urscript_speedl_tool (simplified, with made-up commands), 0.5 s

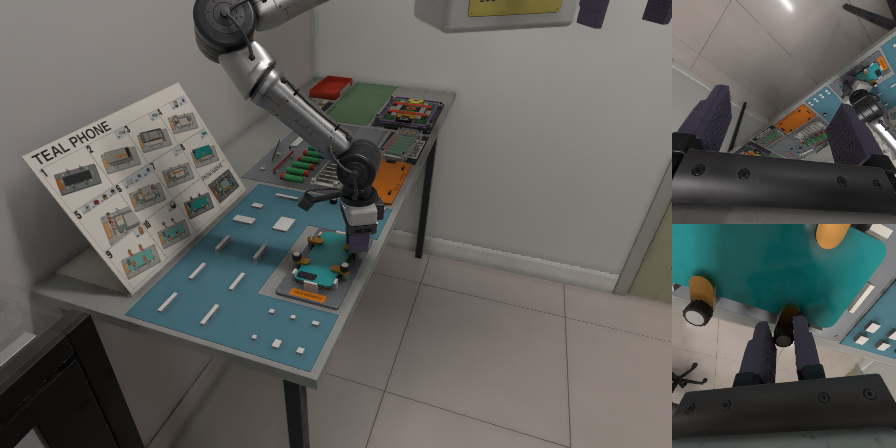R 42 563 764, 0 100 0, -17 0 98, 20. L 383 122 674, 0 100 0, -97 0 -24, 94. Base. Camera 1413, 0 56 83, 100 0 0

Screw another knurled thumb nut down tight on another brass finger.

right: speedl(in_tool([-0.001, 0.000, 0.000, 0.00, 0.00, 0.00]), a=5)
right: rq_move(235)
left: speedl(in_tool([0.000, 0.000, 0.000, 0.00, 0.00, 0.00]), a=5)
left: rq_move(0)
set_base([0.000, 0.000, 0.000])
